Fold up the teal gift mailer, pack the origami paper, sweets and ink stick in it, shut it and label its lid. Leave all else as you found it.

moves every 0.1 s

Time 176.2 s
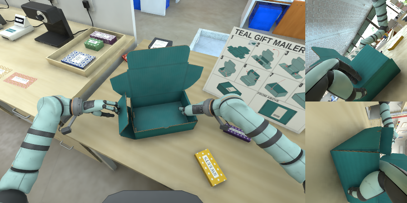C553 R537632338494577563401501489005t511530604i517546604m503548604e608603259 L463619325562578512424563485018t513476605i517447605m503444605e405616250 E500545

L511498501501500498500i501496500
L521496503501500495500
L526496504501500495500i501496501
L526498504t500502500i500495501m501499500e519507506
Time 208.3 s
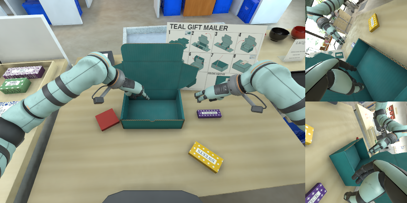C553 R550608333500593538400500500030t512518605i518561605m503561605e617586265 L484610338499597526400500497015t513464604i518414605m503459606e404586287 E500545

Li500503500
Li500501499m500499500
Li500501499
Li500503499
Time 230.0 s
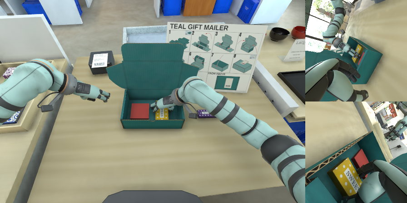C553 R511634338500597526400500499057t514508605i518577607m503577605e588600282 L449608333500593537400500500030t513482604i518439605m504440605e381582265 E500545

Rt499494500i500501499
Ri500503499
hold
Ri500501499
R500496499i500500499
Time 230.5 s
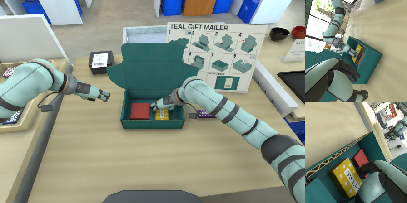C553 R511634338500597526400500499064t513502605i518580606m503578605e588600282 L449608333500593537400500500030t513482604i518439605m504440605e381582265 E500545

R500486499i500498500
R501473499i500499500m500499500
R501461498t500501500
R501454499500501500500t500507500i500496500m500497499
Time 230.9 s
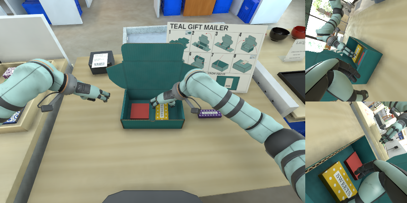C553 R511623338500597526400500500063t513502605i518578606m503577605e590595285 L449608333500593537400500500030t513482604i518439605m504440605e381582265 E500545

R506461499499505501500t500499500i500501500m501500500
R512472498498509502500t500506500i500496500m500498500e510489501
R517485498498513502500t500497499i500500499m500501500e512496495
R520494498498516502500e514500491
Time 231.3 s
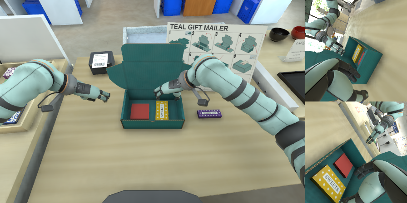C553 R516611338502597524401498513057t513506605i518575606m503576605e596589286 L449608333500593537400500500030t513482604i518439605m504440605e381582265 E500545

R520498498497517502500t500496500i500501500
R520498498497517502500i500501500
R521498498497517501500
R521498498498518501500
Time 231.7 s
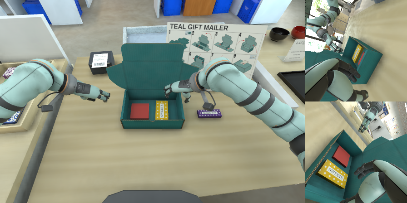C553 R525610337505598519408497539062t513502605i518577605m503577605e602588281 L449608333500593537400500500030t513482604i518439605m504440605e381582265 E500545

R520498497498518502500
R520498498497517502500
R521498498497517502500
R520498498498517502500
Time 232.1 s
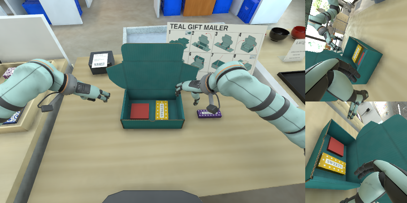C553 R534610336506599514422496563062t513502605i518577605m503577605e608588277 L449608333500593537400500500030t513482604i518439605m504440605e381582265 E500545

R520498498498517501500e508501490
R520498498497517501500
R521498498497517502500
R520498497498517502500 L500499499
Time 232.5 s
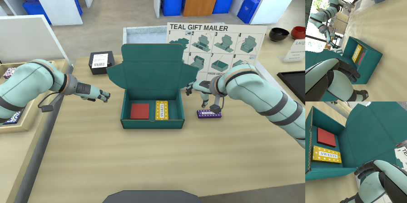C553 R543610336506600508441497581062t513502605i518577605m503577605e612587272 L449608333500593537400500500030t513482604i518439605m504440605e381582266 E500545

R521498498498517501500
R520498498497517502500
R520498498497517502500
R520498499498517502500
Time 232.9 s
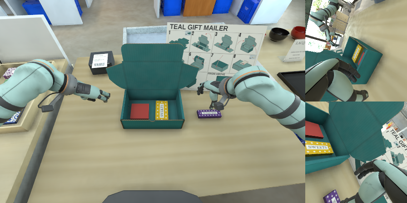C553 R552609335504600502465499594062t513502605i518577605m503577605e616585269 L449608334500593537400500500030t513482604i518439605m504440605e381582265 E500545

R520498501499517502500
R519499503499517502500
R516506503499515502500
R512514502500512501500
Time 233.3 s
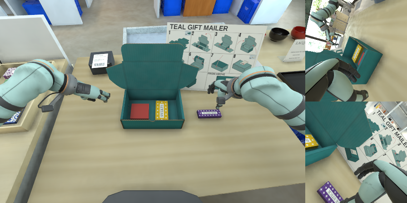C553 R560611336501600500490500600062t513502605i518577605m503577605e618584266 L449608334500593537400500500030t513482604i518439605m504440605e381582266 E500545

R506519501
R502521499500502500500
R501513499
hold
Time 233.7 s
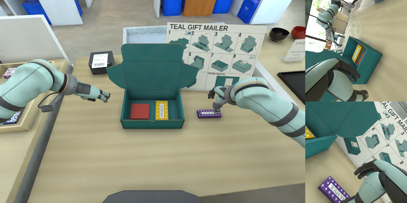C553 R562619337500600500496500600062t513502605i518577605m503577605e617588264 L449608334500593537400500500030t513482604i518439605m504440605e381582266 E500545

hold
hold
R501509498i500498500m500499500
R502520497500501500500t500505500i500495500m500498500
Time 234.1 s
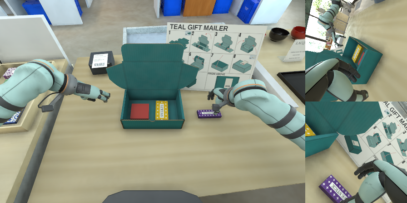C553 R562622336500600500496500600062t513502605i518576605m503576605e617589263 L449608334500593537400500500030t513482604i518439605m504440605e381582266 E500545

R502526497t500501500i500497500
R501527498501501500500t500503499i500495500m500495500
R500523498t500503499i500494500m500495500
R500517498t500504500m500495500
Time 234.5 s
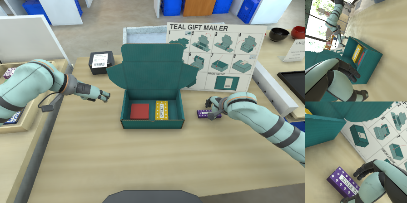C553 R563634336500600500498500600052t513506604i518569605m503571605e615595259 L449608334500593537400500500030t513482604i518439605m504440605e381582266 E500545

R500508499t500506500i500495500m500495500
Rt500506500i500495500m500495500
Ri500495500m500495500
R500499499t500504500i500495500m500495500
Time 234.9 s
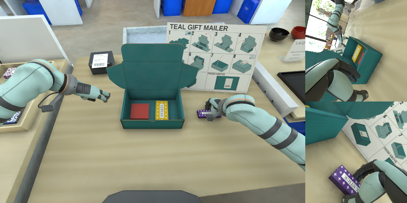C553 R563635336500600500498500600040t513512604i518564605m503566605e615596258 L449608334500593537400500500030t513482604i518439605m504440605e381582266 E500545

R500498499t500504500i500495500m500495500
Rt500504500i500496500m500495500
Rt499504500i500495500m500495500
R500499499t500499500i500501500m500495500
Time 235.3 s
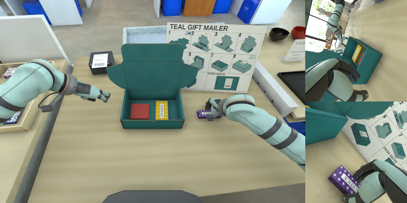C553 R563635336500600500498500600034t513514604i518560605m503561605e615596258 L449608334500593537400500500030t513482604i518439605m504440605e381582266 E500545

Rt500501500i500499500m501500500
Rt501508499i500495499m500499499
Rt501517497i499490498m500497499
Rt501520496i499488497m500494498
R500498499
R500491499t501519496i500487497m500493498
